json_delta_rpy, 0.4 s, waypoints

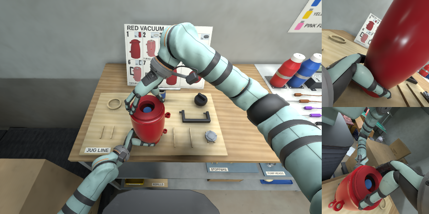R 383 45 1069, -2 3 -100, -43 90 4, 81, tips 13 -14 101, 18 90 104, 3 91 105. L 379 46 890, 29 -93 -24, -96 -30 0, 81, tips 12 7 104, 18 -91 102, 4 -86 106. Base. Head 0 48. Camera 108 1 1418, 61 0 -79, 0 -100 0

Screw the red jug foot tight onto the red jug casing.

{"right": {"position": {"x": 1.1, "y": -1.1, "z": -2.3}, "rotation": {"roll": -0.1, "pitch": -0.2, "yaw": -44.0}, "grip": 0.95, "thumb": {"thumb_x": 0.8, "thumb_y": 16.8, "thumb_z": 5.0}, "index": {"index_x": -0.8, "index_y": -10.0, "index_z": 2.0}, "middle": {"middle_x": 0.2, "middle_y": -4.9, "middle_z": 0.1}}, "left": {"position": {"x": -0.2, "y": -0.1, "z": 0.2}, "rotation": {"roll": 0.1, "pitch": 0.2, "yaw": 0.1}, "grip": 0.85, "thumb": {"thumb_x": 1.4, "thumb_y": -24.9, "thumb_z": 2.9}, "index": {"index_x": 0.6, "index_y": 10.2, "index_z": 3.0}, "middle": {"middle_x": -0.3, "middle_y": 20.0, "middle_z": -0.4}}, "base": {"forward": 0.1, "left": 0.0, "turn_left": 0.0}}
